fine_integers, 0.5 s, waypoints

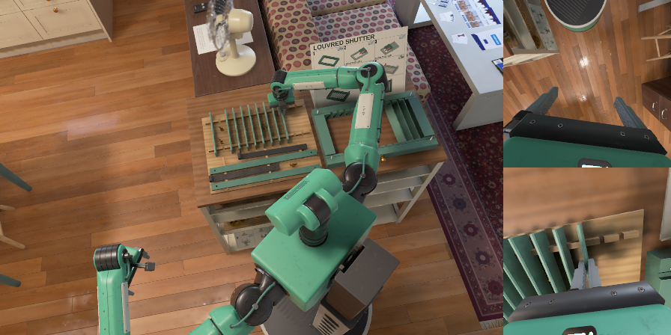R 583 -467 46, -1 1 -100, -62 -78 0, 6. L 420 425 273, 0 0 -100, -43 90 0, 110. Base. Camera -123 295 1504, 38 -28 -88, -73 -67 -10
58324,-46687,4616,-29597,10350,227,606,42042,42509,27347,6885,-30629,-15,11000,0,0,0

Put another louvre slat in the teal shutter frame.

56567,-46542,10922,-29681,10233,147,4,42067,42456,27326,6713,-30661,66,11000,11,-4,3
